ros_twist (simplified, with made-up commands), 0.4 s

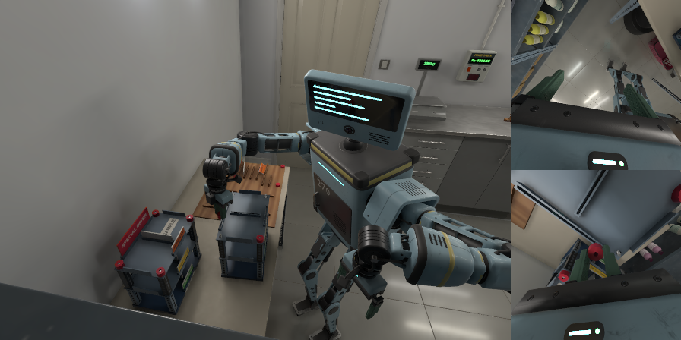R 548 -72 304, 0 0 -100, -38 93 0, 26. L 286 392 317, 0 0 -100, 0 -100 0, 110. Base. Camera 694 671 1032, -30 -76 -58, -93 37 0

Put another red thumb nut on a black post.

right_twist: {linear: {x: 0.066, y: 0.142, z: -0.035}, angular: {x: 0.00, y: 0.00, z: 0.18}}
right_gripper: {position: 0.000}
left_twist: {linear: {x: 0.000, y: 0.000, z: 0.000}, angular: {x: 0.00, y: 0.00, z: 0.00}}
left_gripper: {position: 0.110}
cmd_vel: {linear: {x: 0.000, y: 0.000}, angular: {z: 0.000}}
